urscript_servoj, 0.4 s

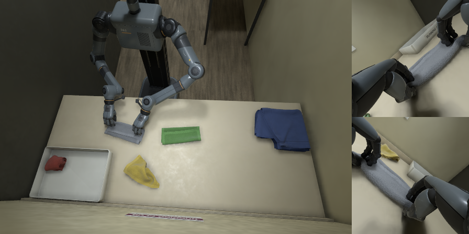R joints 12 28 -39 105 -12 -56 55, 596 -120 23, 31 3 -95, 95 3 31, 23, tips 17 26 124, 25 66 125, 6 67 125, -14 65 121. L joints 52 51 -84 100 -3 -41 91, 619 62 18, 29 -10 -95, -91 29 -31, 14, tips 18 -36 121, 25 -65 123, 6 -69 124, -14 -67 121. Torso joints 641. Base. Camera 970 421 1196, -37 -10 -92, -16 99 -4
servoj([0.2064, 0.4957, -0.6819, 1.8363, -0.2104, -0.9838, 0.9558]) # right
rq_move(193) # right
set_thumb([0.017, 0.026, 0.124]) # right
set_index([0.025, 0.066, 0.125]) # right
set_middle([0.006, 0.067, 0.125]) # right
set_ring([-0.014, 0.065, 0.121]) # right
servoj([0.9000, 0.8975, -1.4736, 1.7394, -0.0452, -0.7107, 1.5853]) # left
rq_move(217) # left
set_thumb([0.018, -0.036, 0.121]) # left
set_index([0.025, -0.065, 0.123]) # left
set_middle([0.006, -0.069, 0.124]) # left
set_ring([-0.014, -0.067, 0.121]) # left
set_torso([0.641])
set_base([0.000, 0.000, 0.0000])

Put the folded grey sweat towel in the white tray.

servoj([0.1966, 0.4938, -0.6821, 1.8335, -0.2380, -0.9642, 0.9675]) # right
rq_move(217) # right
set_thumb([0.017, 0.032, 0.123]) # right
set_index([0.025, 0.060, 0.124]) # right
set_middle([0.006, 0.061, 0.125]) # right
set_ring([-0.013, 0.058, 0.121]) # right
servoj([0.8839, 0.8978, -1.4647, 1.7309, -0.0787, -0.6972, 1.6020]) # left
rq_move(255) # left
set_thumb([0.018, -0.042, 0.120]) # left
set_index([0.025, -0.058, 0.123]) # left
set_middle([0.006, -0.062, 0.123]) # left
set_ring([-0.014, -0.062, 0.121]) # left
set_base([0.000, 0.000, 0.0002])
